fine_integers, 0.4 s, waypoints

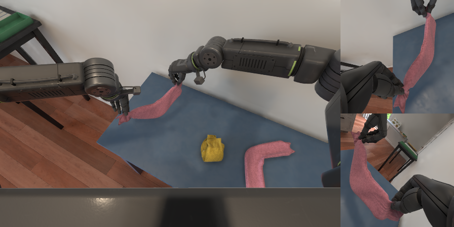R 532 -22 299, 3 6 -100, 42 91 7, 0, tips 10 31 105, 14 42 105, 4 42 106, -11 38 102, -23 40 92. L 404 153 299, -36 -4 -93, -93 -10 36, 0, tips 12 -33 106, 17 -43 106, 4 -41 106, -11 -39 102, -23 -40 92. Base. Head 0 60. Camera 121 0 777, 50 0 -87, 0 -100 0
53237,-2165,29909,6666,30519,1090,0,1002,3147,10515,1445,4192,10515,357,4235,10571,-1080,3827,10201,-2347,3967,9169,40373,15302,29932,21180,-19047,-3569,0,1207,-3327,10579,1674,-4328,10576,369,-4088,10626,-1054,-3852,10243,-2333,-3970,9206,0,0,0,-17,10485

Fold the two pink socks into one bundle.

53254,-2165,29940,6666,30522,1087,0,1489,5338,9649,1619,3013,10013,402,3643,10259,-1071,3908,10247,-2341,3963,9169,40320,15360,29898,21187,-19049,-3565,0,1461,-5702,9597,1632,-3063,10098,410,-3450,10283,-1055,-3849,10244,-2273,-4039,9188,2,-2,-168,-27,10487
